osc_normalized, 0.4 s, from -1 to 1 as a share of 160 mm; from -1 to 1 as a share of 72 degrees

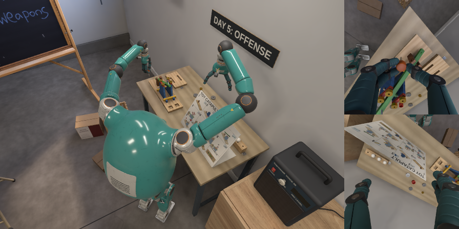R 453 -239 429, 0 0 -100, 0 100 0, 126, tips 0 -75 146, 12 74 147, -12 74 147. L 634 368 204, 7 -6 -100, 100 6 7, 12, tips 0 16 145, 12 -13 146, -12 -12 146. Base. Camera -478 -435 1204, 59 31 -75, 46 -89 -1

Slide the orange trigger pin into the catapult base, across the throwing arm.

[0.000, 0.000, 0.000, 0.000, 0.000, 0.000, -1.00, 0.000, 0.000, 0.000, 0.000, 0.000, 0.000, 0.000, 0.000, 0.000, 0.003, 0.012, -0.101, -0.099, -0.083, 0.173, 1.00, 0.000, 0.000, 0.000, 0.000, 0.000, 0.000, 0.000, 0.000, 0.000, 0.000, 0.000, 0.000]
